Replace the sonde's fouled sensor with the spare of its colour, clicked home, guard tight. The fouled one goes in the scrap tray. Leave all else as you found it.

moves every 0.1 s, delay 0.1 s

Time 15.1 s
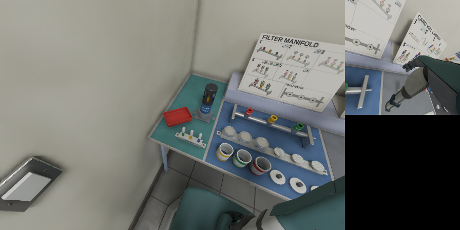C551 R682598328500600501585500552096t515488623i521606624m504606625e584539263

hold
B495500500
B484500500
B468500500
B454500500
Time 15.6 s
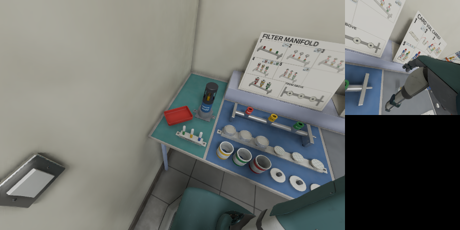C551 R682599328499600500585500552096t515488623i521606624m504606625e584539262

B445500500
B441500500
B443500500
B450500499
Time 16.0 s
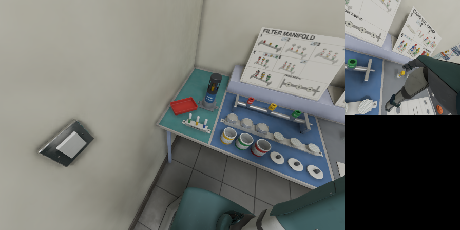C551 R682598328500600501585500552096t515488623i521606624m504606625e586539266

B461500499
B477500500
hold
hold
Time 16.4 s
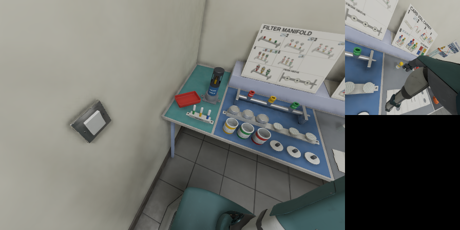C551 R682598328500600501585500552096t515488623i521606624m504606625e584539263

hold
hold
hold
Ri499500500m500495500
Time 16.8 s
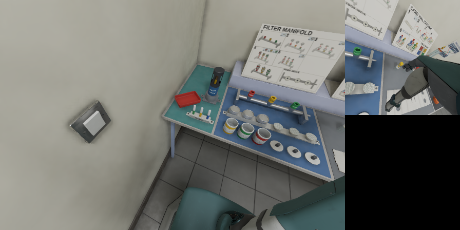C551 R682598328500600501585500552096t515488623i521606624m504606625e584539263

Ri497500500m500471496
Ri495500500m501446477
Ri495500500m502446460
Rm502467454
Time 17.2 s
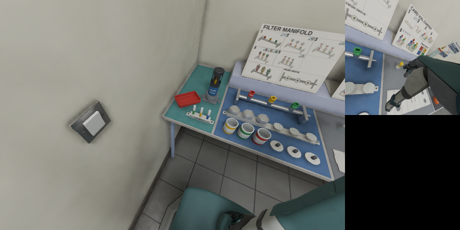C551 R682598328500600501585500552077t515488623i517605624m505555605e584539263

Rm501488469
Rm500499488
Rm500499496
hold
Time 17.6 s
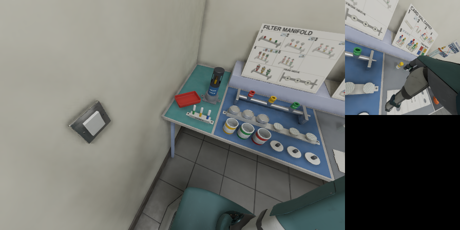C551 R682598328500600501585500552072t515488623i515605624m506543574e584539263

hold
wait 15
R490499508500498501500t500511502i500484502
R479499518499496503500
R465497528499494505500t500512501i500490501
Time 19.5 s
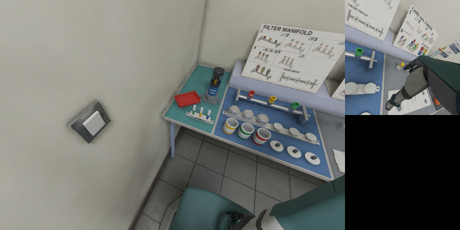C551 R678598331498600500584502554058t515496625i515593626m506543574e583539264

R456496535498493506500t500509500i500496500
R449495540498492506500t500502500i500497500
R445496543498491505500t500512501i500484500m500500498
R443496544499490505500t500503500i500497500m501500500
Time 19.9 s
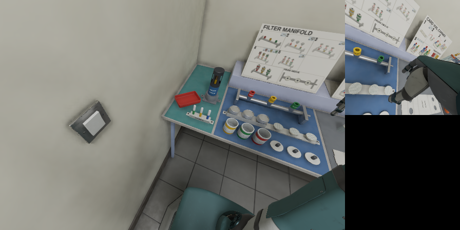C551 R658596346490599497577509563047t515503625i515586626m506543574e578538267

R442495544499490504500t501516499i501487499m500500498
R441495544500491504500t500496499i500508500m500500501
R440495544500491504500
R440494543500490503500i499510500
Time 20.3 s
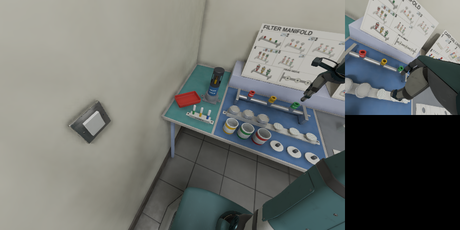C551 R635595363486599494567514573041t515508625i515585626m506543574e573538271

R440494542501490502500
R439494541502491502500t500499500
R438495541503491502500
R438495541504491501500
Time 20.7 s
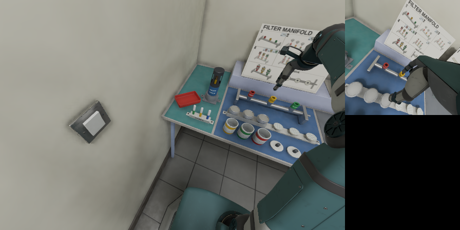C551 R611592379484599494556514581047t515504625i515589626m506543574e568538276

R437494540505491501500
R437493539505492501500
R438494538506492501500
R441495535506493501500
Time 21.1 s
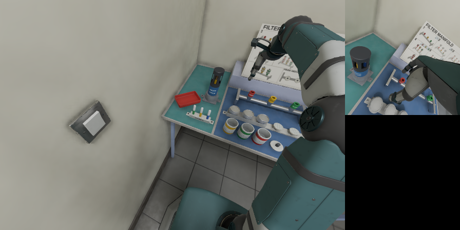C551 R587590394483599498546509589047t515504625i515589626m506543574e562540282

R445495531507493502500
R452495527506495502500
R460496523506496501500
R469497517505497501500
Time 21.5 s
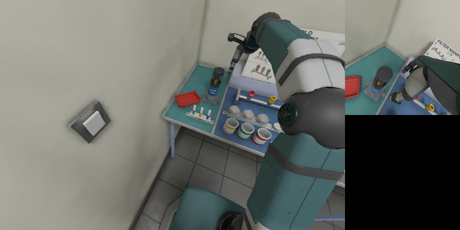C551 R568588405482598505538503592047t515504625i515589626m506543574e558543287

R477497512504497501500
R487499506
R495500503
hold
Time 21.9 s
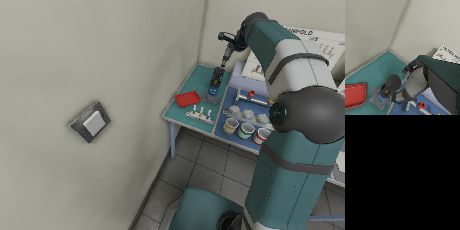C551 R562587408481598507536500593047t515504625i515589626m506543574e556543288

hold
R501506501508512509500
R503512501516523518500t500504500i501496500m500500499
R505516500521527524500t500499500i500501500m500500501
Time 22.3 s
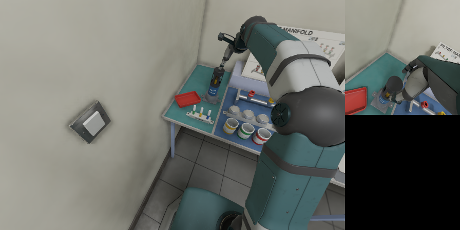C551 R561589410471593521550496586046t515505625i515588626m506543574e556541284

R505517501522526526500t500506500i500494500m500500499
R505520502521523526500t499500500i500501500m500500501
R504522501519519525500t500503500i500496500
R503521500512512517500t500503500i500496500
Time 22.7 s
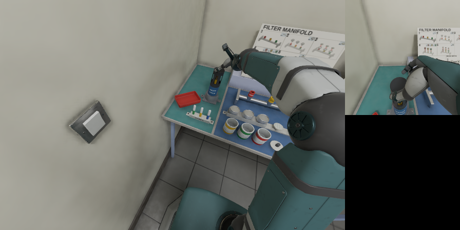C551 R562596412455568557577497564042t515507625i515586626m506543574e556538278

R502517500506505508500t500503500i500496500
R501510500t500503500i500496500
Rt500503500i500496500
R500501500500500500500t500503500i500496500
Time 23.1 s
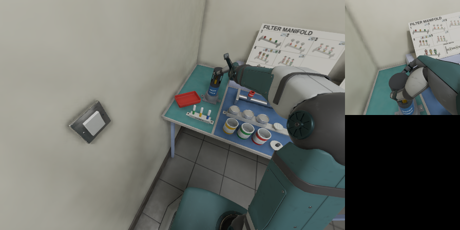C551 R563601412453561563580500560036t515511625i515581626m506543574e556538278

Rt500503500i500500499
Rt500504499i500495499m500500499
Rt501514498i502485498m500500497
Rt501524496i502475496
Rt501525496i502474495m500500497
R500499500499499499500t501527495i502472494m500500497
R499498501493496495500i503473494m500500497
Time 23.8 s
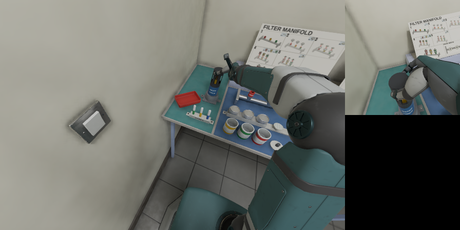C551 R563601412453562563580500560033t515513624i515579625m506544571e556538278

R499498502486492489500t501528495m500500497
R498497504480485482500m500500497
R497496506477477476500
R495496506477471473500m500500497
